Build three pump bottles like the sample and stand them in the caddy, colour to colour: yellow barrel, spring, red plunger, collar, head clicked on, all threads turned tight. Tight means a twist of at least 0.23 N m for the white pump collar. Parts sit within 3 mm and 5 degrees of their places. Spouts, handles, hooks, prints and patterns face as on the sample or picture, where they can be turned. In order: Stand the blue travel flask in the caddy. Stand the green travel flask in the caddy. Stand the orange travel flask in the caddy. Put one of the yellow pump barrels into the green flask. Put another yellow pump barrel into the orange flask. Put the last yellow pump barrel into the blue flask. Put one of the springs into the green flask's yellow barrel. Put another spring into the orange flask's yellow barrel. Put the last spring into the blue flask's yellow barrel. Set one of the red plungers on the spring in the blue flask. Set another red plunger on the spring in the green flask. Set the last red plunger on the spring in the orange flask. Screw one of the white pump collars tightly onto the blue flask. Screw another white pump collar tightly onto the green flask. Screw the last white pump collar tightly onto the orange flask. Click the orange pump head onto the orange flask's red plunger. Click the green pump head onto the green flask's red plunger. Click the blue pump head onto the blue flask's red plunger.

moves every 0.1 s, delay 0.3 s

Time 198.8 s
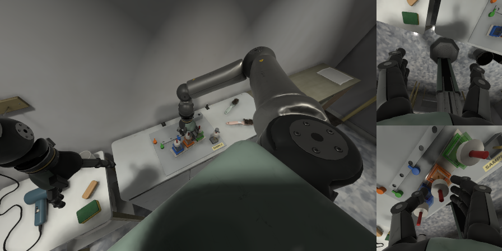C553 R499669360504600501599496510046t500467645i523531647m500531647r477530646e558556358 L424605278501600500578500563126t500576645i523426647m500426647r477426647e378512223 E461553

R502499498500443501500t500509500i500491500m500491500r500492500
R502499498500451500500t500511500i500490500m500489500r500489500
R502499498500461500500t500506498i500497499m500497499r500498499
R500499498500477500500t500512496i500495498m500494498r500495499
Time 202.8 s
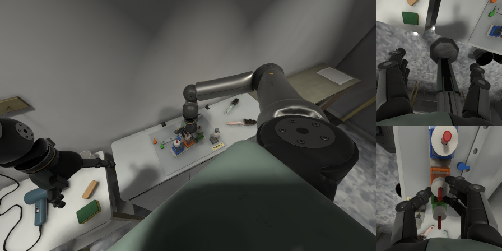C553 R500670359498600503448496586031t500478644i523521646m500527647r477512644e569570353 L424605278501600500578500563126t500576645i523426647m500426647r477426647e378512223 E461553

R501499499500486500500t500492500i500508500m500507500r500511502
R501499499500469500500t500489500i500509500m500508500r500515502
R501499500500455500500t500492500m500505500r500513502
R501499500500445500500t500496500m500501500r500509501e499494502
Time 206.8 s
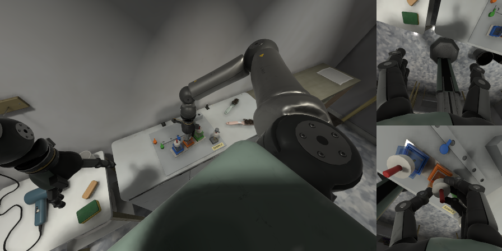C553 R499670359501600504537497593029t500480643i523517645m500527647r477510642e558553358 L424605278501600500578500563126t500576645i523426647m500426647r477426647e378512223 E461553

R500501500500553499500t500521491i500488496m500473491r500501501
R500502500501553500500t500517493i500491497m500476492r500503501
R501502500501551500500t500520492i500490497m500474492r500501501e499507500
R500498499500487500500t500522490m500472491r500499499
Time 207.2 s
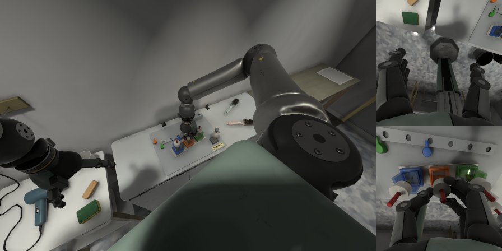C553 R499672360503600501593497537029t500481643i523517645m500528647r477508642e557557358 L424606278501600500578499563126t500576645i523426647m500426647r477426647e378512223 E461553

R501498498t500523490i500495499r500497499
Ri500496499
Rt500524490i500493498m500470490
R501499499500499500500
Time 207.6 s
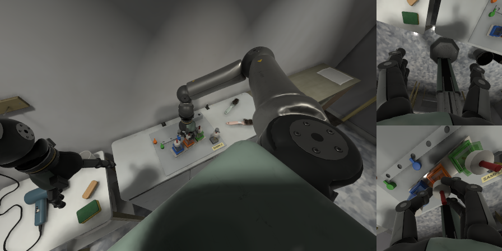C553 R499670360503600502596496527030t500481643i523513644m500528648r477507642e557556358 L424605278501600500578500563126t500576645i523426647m500426647r477426647e378511223 E461553

R501499499500500500500t500527487i500490496m500468488r500497499
R501500499500502500500m500467488
R501501499500505500500
R502502499500508500500
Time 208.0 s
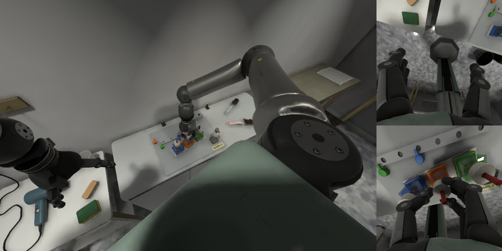C553 R499670360503600502596496527029t500481644i523513645m500528648r477507642e557556358 L424605278501600500578499563126t500576645i523426647m500426647r477426647e378512223 E461553

R502504499500511500500
R503504499500512500500
R503505499499510500500i500493498
R504505499499506500500
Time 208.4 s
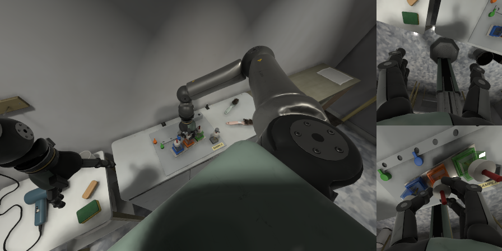C553 R499671360503600502599497517030t500481644i523512644m500528647r477507642e558557358 L424605278501600500578499563126t500576645i523426647m500426647r477426647e378512223 E461553

L501499500
hold
hold
R504505498500502499500
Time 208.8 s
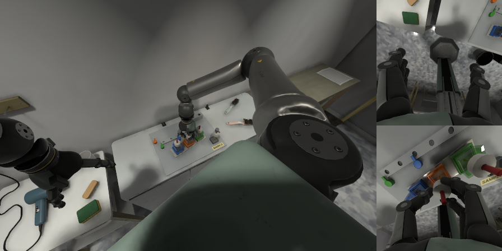C553 R499671361503600501600497508030t500481644i523511644m500528647r477507642e558558358 L424605278501600500578499563126t500576645i523426647m500426647r477426647e378512223 E461553

R505506498
R505507498499503500500
R505507498499504500500r500496498
Rt500529485i500491497m500473492
hold
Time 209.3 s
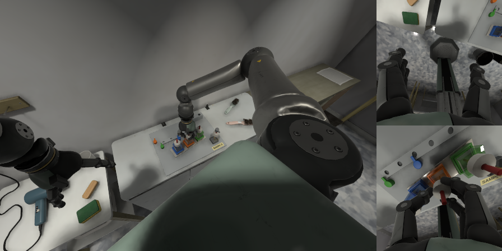C553 R499671361503600501600497507030t500481644i523511644m500528647r477507642e558558358 L424605278501600500578499563126t500576645i523426647m500426647r477426647e378512224 E461553

hold
R505506498499497500500t500515494i500496498m500486497r500498499
R505505498499494500500t500499500i500499500m500499500r500499500
R503501499i500501500m500500501r500501500
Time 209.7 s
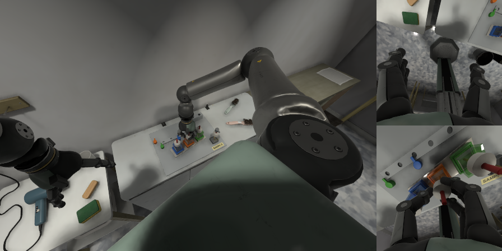C553 R499671361503600501600497506030t500481644i523511644m500529648r477508642e558558358 L424605278501600500578499563126t500576645i523426647m500426647r477426647e378512224 E461553

R501498499500499500500m500499500
R500497499500500500500t500501500m500500499
Ri500501500m500500499r500502500
Rt500496500i500504500m500504499r500506501
